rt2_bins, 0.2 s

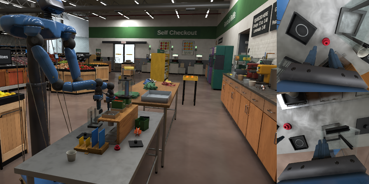R 452 64 167, 0 1 -100, 8 -100 -1, 2. L 484 262 111, 5 -2 -100, 86 52 3, 41. Base. Camera 1232 -1535 634, -26 95 -18, 96 26 3

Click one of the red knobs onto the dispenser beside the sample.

0 128 127 128 128 128 128 255 137 131 111 132 135 127 145 128 128 128
